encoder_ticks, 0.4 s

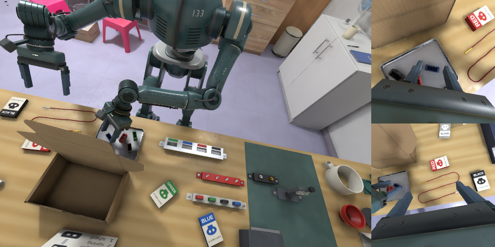R joints 26 56 -2 121 -121 101 24, 458 -358 181, 50 4 -87, 7 -100 0, 110. L joints 58 -5 -69 77 -145 77 34, 511 -156 52, 42 -31 -86, -60 -80 -1, 53. Torso joints 336. Base. Camera 776 89 676, -54 5 -84, -19 97 18
2344,2684,2021,3424,671,3195,2323,110,2711,1990,1263,2920,397,2923,2438,53,336,0,0,2048

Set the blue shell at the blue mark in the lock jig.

2344,2684,2021,3424,671,3195,2323,110,2699,1991,1254,2912,388,2906,2440,53,337,0,0,2048
